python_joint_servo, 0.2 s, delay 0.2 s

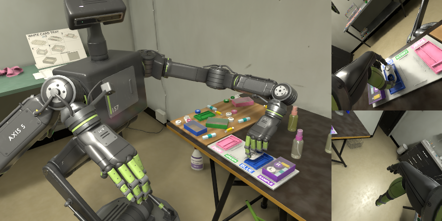R joints 47 75 -12 131 78 -98 43, 381 -329 248, 0 0 -100, 100 0 0, 96, tips 15 -12 123, 21 106 124, 4 106 125, -13 107 122, -28 104 102. L joints 72 29 -67 55 106 -94 -90, 535 173 53, 0 0 -100, 42 91 0, 37, tips 15 -10 125, 15 -81 126, 6 -44 67, -10 -41 59, -22 -41 54. Torso joints 299. Base. Camera 709 -628 620, -51 74 -44, 84 53 -8
right.servo_j([0.822, 1.310, -0.211, 2.279, 1.357, -1.715, 0.744])
right.gripper.move(0.096)
right.move_thumb(0.015, -0.012, 0.123)
right.move_index(0.021, 0.106, 0.124)
right.move_middle(0.004, 0.106, 0.125)
right.move_ring(-0.013, 0.107, 0.122)
right.move_little(-0.028, 0.104, 0.102)
left.servo_j([1.259, 0.507, -1.161, 0.968, 1.850, -1.636, -1.571])
left.gripper.move(0.037)
left.move_thumb(0.015, -0.010, 0.125)
left.move_index(0.015, -0.081, 0.126)
left.move_middle(0.006, -0.044, 0.067)
left.move_ring(-0.010, -0.041, 0.059)
left.move_little(-0.022, -0.041, 0.054)
torso.move(0.299)
base.move(0.000, 0.000, 0.000)

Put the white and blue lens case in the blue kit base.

left.servo_j([1.239, 0.500, -1.162, 0.953, 1.839, -1.618, -1.592])
left.gripper.move(0.022)
left.move_thumb(0.016, -0.016, 0.125)
left.move_index(0.016, -0.075, 0.126)
left.move_little(-0.021, -0.041, 0.054)
